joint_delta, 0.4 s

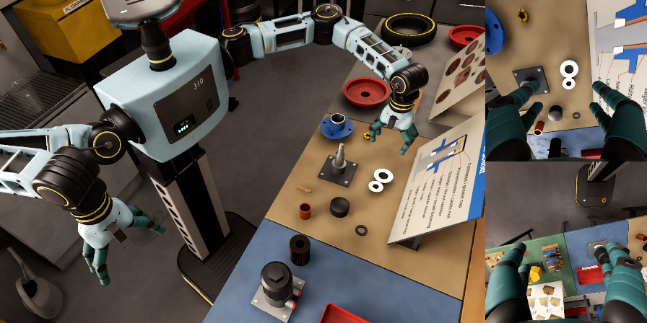R joints 25 123 -3 124 -52 92 116, 318 -352 394, 0 0 -100, 0 100 0, 112, tips 19 -66 131, 19 66 131, -19 66 131, -19 -66 131. L joints 94 60 -102 81 -86 82 21, 524 382 184, -1 -1 -100, 100 2 -1, 75, tips 19 46 131, 19 -45 131, -19 -45 131, -19 46 131. Torso joints 832. Base. Camera 736 -374 951, -51 42 -75, 74 66 -13

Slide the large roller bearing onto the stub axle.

L497483502468500500540501t500500500i500500500m500500500r500500500 B500500500
